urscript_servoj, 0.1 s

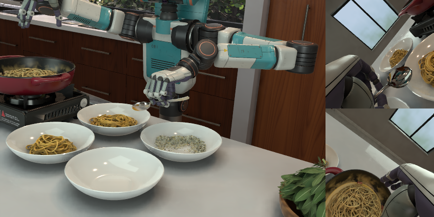R joints 113 36 -72 97 73 -104 65, 559 -131 306, 0 0 -100, 99 -17 0, 93, tips 15 -10 122, 21 103 119, 4 105 123, -13 105 119, -28 101 98. L joints 88 86 -82 134 49 -42 41, 498 266 115, 41 -4 -91, -84 37 -39, 0, tips 18 -32 105, 20 -49 107, 6 -31 89, -8 -32 100, -18 -32 71. Torso joints 352. Camera 1413 920 490, -78 -53 -32, -58 81 5
servoj([1.9806, 0.6364, -1.2534, 1.6981, 1.2765, -1.8078, 1.1277]) # right
rq_move(0) # right
set_thumb([0.015, -0.010, 0.122]) # right
set_index([0.021, 0.103, 0.119]) # right
set_middle([0.004, 0.105, 0.123]) # right
set_ring([-0.013, 0.105, 0.119]) # right
set_little([-0.028, 0.101, 0.098]) # right
servoj([1.5353, 1.5084, -1.4335, 2.3331, 0.8543, -0.7345, 0.7220]) # left
rq_move(255) # left
set_thumb([0.018, -0.032, 0.105]) # left
set_index([0.020, -0.049, 0.107]) # left
set_middle([0.006, -0.031, 0.089]) # left
set_ring([-0.008, -0.032, 0.100]) # left
set_little([-0.018, -0.032, 0.071]) # left
set_torso([0.352])

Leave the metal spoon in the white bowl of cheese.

servoj([1.9807, 0.6363, -1.2530, 1.6994, 1.2766, -1.8082, 1.1285]) # right
servoj([1.5264, 1.5391, -1.4183, 2.3317, 0.8773, -0.8036, 0.8945]) # left
set_thumb([0.017, -0.033, 0.104]) # left
set_index([0.021, -0.046, 0.106]) # left
set_middle([0.005, -0.034, 0.096]) # left
set_ring([-0.007, -0.028, 0.095]) # left
